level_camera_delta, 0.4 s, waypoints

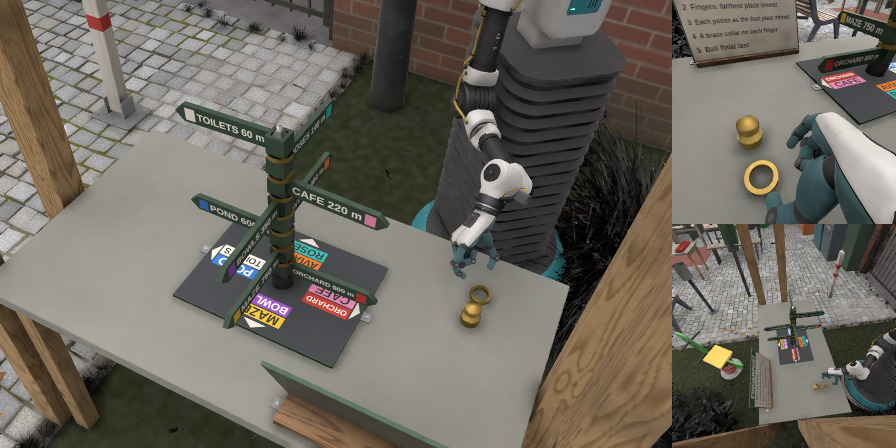R 371 1142 921, 23 83 -51, -91 0 -41, 38, tips 15 10 114, 15 83 115, 6 43 74, -10 40 66, -22 39 60. Base. Camera 1187, 3 73 68, 100 -4 0

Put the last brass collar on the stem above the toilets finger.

R514548470500500500501t500500499m500501500r500500500l500500500 B500500500
